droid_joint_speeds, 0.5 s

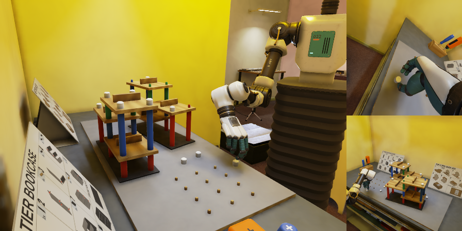R joints 25 4 85 34 -87 -51, 530 -173 61, 0 0 -100, 58 82 0, 31, tips 15 24 124, 24 70 125, 6 70 126, -10 40 66, -21 39 60. Torso joints 447. Base. Camera 1311 93 450, -78 -55 -30, -58 81 1

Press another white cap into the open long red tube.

[0.01, 0.00, -0.02, 0.00, 0.01, -0.01, 0.68, 0.000, 0.000, 0.000, 0.000, 0.000, 0.000, 0.000, 0.000, 0.000, 0.000, 0.000, 0.000, 0.000, 0.000, 0.000, 0.000, 0.000, 0.000, 0.000]
